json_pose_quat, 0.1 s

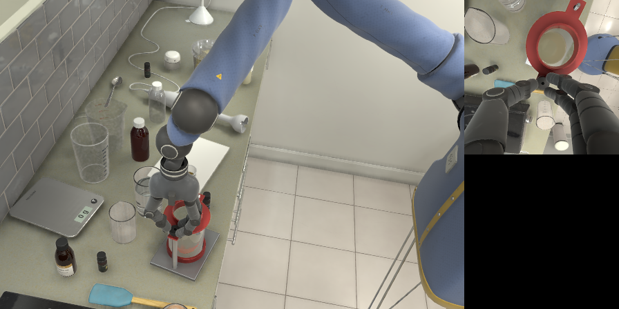R 762 124 1087, -1 1 -100, -99 -14 1, 12, tips 0 -18 176, 15 18 178, -15 16 177. Base. Camera 559 892 2022, 8 -75 -66, -98 -18 8
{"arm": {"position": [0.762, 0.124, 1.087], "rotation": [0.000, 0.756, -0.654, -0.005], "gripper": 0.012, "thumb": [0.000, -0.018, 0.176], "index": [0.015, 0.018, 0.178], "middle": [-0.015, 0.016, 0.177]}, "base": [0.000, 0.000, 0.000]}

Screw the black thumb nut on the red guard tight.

{"arm": {"position": [0.761, 0.123, 1.082], "rotation": [0.000, 0.752, -0.659, -0.005], "gripper": 0.000, "thumb": [0.000, -0.014, 0.175], "index": [0.015, 0.015, 0.177], "middle": [-0.015, 0.014, 0.177]}}
